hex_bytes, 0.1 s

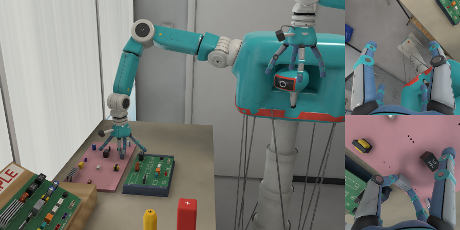R -196 621 1208, 3 100 0, 9 0 100, 32, tips 0 -22 123, 92 0 112, 0 24 123, -92 0 112. L 350 209 905, 0 100 0, -98 0 19, 126, tips 0 73 123, 73 0 123, 0 -73 123, -73 0 123. Base. Camera 1512, 1 35 94, 100 -2 0

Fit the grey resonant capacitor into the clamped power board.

7FE7FC7E4800800800DCC800800800800800800800800800800800800800800800800800800000800800800800800800800800800800800800800800800
